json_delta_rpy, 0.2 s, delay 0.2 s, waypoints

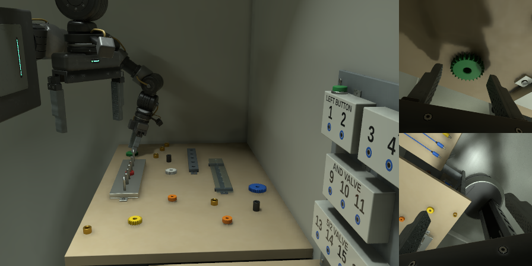R 419 -222 356, 0 0 -100, -59 -80 0, 110. L 289 615 32, -32 -13 -94, 38 -92 0, 66. Base. Camera 654 -881 517, -5 96 -27, 100 6 0

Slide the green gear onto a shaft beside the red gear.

{"right": {"position": {"x": 0.0, "y": 0.1, "z": -0.4}, "rotation": {"roll": 0.0, "pitch": 0.0, "yaw": 0.1}}, "left": {"position": {"x": -0.9, "y": -1.6, "z": -13.5}, "rotation": {"roll": 0.1, "pitch": -0.1, "yaw": -0.5}}}
